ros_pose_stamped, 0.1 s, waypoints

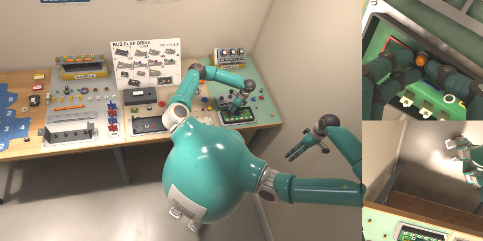R 290 -300 245, 0 0 -100, -93 36 0, 126, tips 0 -75 146, 12 74 147, -12 74 147. L 459 90 35, -9 9 -99, 97 -24 -11, 7, tips 0 11 143, 12 -18 146, -12 -8 144. Base. Camera -491 -70 1217, 49 26 -83, 57 -81 8
right_pose: {position: {x: 0.2901, y: -0.3005, z: 0.2450}, orientation: {x: 0.565, y: -0.825, z: 0.001, w: 0.002}}
right_gripper: {position: 0.1261}
right_thumb: {thumb_x: 0.0000, thumb_y: -0.0749, thumb_z: 0.1456}
right_index: {index_x: 0.0115, index_y: 0.0736, index_z: 0.1467}
right_middle: {middle_x: -0.0115, middle_y: 0.0736, middle_z: 0.1467}
left_pose: {position: {x: 0.4589, y: 0.0899, z: 0.0350}, orientation: {x: -0.787, y: -0.614, z: 0.009, w: 0.061}}
left_gripper: {position: 0.0071}
left_thumb: {thumb_x: 0.0000, thumb_y: 0.0109, thumb_z: 0.1431}
left_index: {index_x: 0.0115, index_y: -0.0182, index_z: 0.1464}
left_middle: {middle_x: -0.0115, middle_y: -0.0084, middle_z: 0.1443}
base: {forward: 0.0000, left: 0.0000, turn_left: 0.000}

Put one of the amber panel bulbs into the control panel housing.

right_pose: {position: {x: 0.2901, y: -0.3007, z: 0.2450}, orientation: {x: 0.563, y: -0.827, z: -0.001, w: -0.001}}
left_pose: {position: {x: 0.4602, y: 0.0885, z: 0.0347}, orientation: {x: -0.789, y: -0.611, z: 0.009, w: 0.059}}
left_gripper: {position: 0.0181}
left_thumb: {thumb_x: 0.0000, thumb_y: 0.0197, thumb_z: 0.1459}
left_index: {index_x: 0.0115, index_y: -0.0166, index_z: 0.1467}
left_middle: {middle_x: -0.0115, middle_y: -0.0150, middle_z: 0.1464}
base: {forward: 0.0000, left: 0.0001, turn_left: 0.000}
